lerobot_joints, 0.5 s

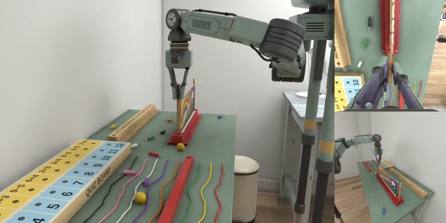R joints -84 104 73 118 -111 -98 52, 595 152 942, 0 0 -100, -100 0 0, 9. Torso joints 610. Base. Camera 395 1236 1145, 21 -95 -23, -98 -22 0
{"j1.pos": -84.4, "j2.pos": 103.9, "j3.pos": 72.8, "j4.pos": 118.3, "j5.pos": -110.5, "j6.pos": -98.0, "j7.pos": 52.4, "grip.pos": 7, "t1.pos": 610.3, "forward.pos": 0.0, "left.pos": 0.0, "turn_left.pos": 0.0}

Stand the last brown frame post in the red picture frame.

{"j1.pos": -84.4, "j2.pos": 103.1, "j3.pos": 73.7, "j4.pos": 119.0, "j5.pos": -109.5, "j6.pos": -97.5, "j7.pos": 52.1, "grip.pos": 0, "t1.pos": 610.3, "forward.pos": 0.0, "left.pos": 0.0, "turn_left.pos": 0.0}
